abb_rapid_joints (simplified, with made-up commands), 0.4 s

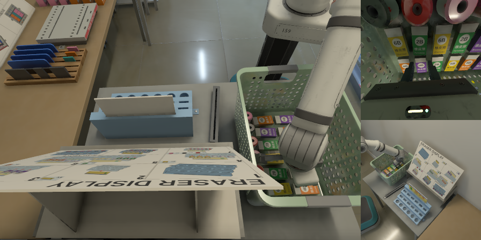R joints 2 59 76 22 56 53, 683 52 832, -13 32 -94, -93 -36 0, 34. Torso joints 528. Camera 931 -164 1427, -45 -22 -86, -32 94 -7
MoveAbsJ [1.7,58.7,75.8,22.4,56.0,52.7], v10, fine, tool0;
g_MoveTo 34.0;
Set_torso [528.3];

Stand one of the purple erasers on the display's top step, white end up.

MoveAbsJ [1.7,59.8,75.7,22.7,55.1,52.2], v40, fine, tool0;
